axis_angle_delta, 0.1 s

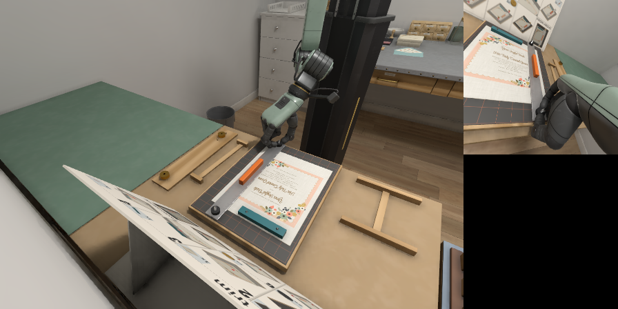R 372 250 26, -1 0 -100, 100 -2 -1, 7, tips 22 37 128, 24 72 130, 8 53 78, -13 50 69. Base. Camera 749 751 476, -31 -72 -62, -91 41 -4

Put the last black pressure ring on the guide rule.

position: 0.0 0.0 -0.1; gripper: 0.0; thumb: 0.0 0.3 -0.1; index: 0.0 -0.3 -0.1; middle: 0.0 0.0 0.0; ring: 0.0 0.0 0.0
base: 0.0 0.0 0.0
